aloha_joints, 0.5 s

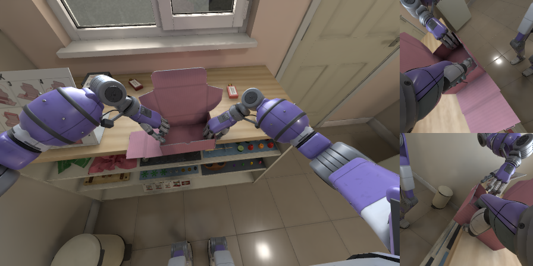R joints 51 34 -43 82 91 -76 -75, 438 -101 882, -2 15 -99, -14 98 15, 4, tips 15 42 122, 21 61 125, 4 61 123, -12 60 120. L joints 67 44 -60 99 74 -76 -44, 458 154 933, 9 28 -96, -6 96 28, 0, tips 65 -95 79, 24 -82 106, 4 -88 114, -14 -83 109. Torso joints 505. Base. Head -6 54. Camera 115 -7 1390, 58 -6 -81, -10 -99 0
[1.168, 0.766, -1.050, 1.724, 1.287, -1.321, -0.761, 0.00, 0.065, -0.095, 0.079, 0.024, -0.082, 0.106, 0.004, -0.088, 0.114, -0.014, -0.083, 0.109, 0.894, 0.595, -0.752, 1.430, 1.584, -1.335, -1.301, 0.04, 0.015, 0.042, 0.122, 0.021, 0.061, 0.125, 0.004, 0.061, 0.123, -0.012, 0.060, 0.120, 0.505, 0.000, 0.000, 0.000, -0.105, 0.945]

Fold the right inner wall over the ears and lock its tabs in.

[1.256, 0.758, -1.058, 1.817, 1.322, -1.414, -0.637, 0.00, 0.064, -0.096, 0.079, 0.023, -0.080, 0.105, 0.005, -0.085, 0.111, -0.013, -0.079, 0.105, 0.889, 0.588, -0.755, 1.413, 1.582, -1.331, -1.314, 0.00, 0.016, 0.054, 0.118, 0.021, 0.050, 0.121, 0.005, 0.056, 0.121, -0.012, 0.058, 0.119, 0.506, 0.000, 0.000, 0.000, -0.104, 0.945]
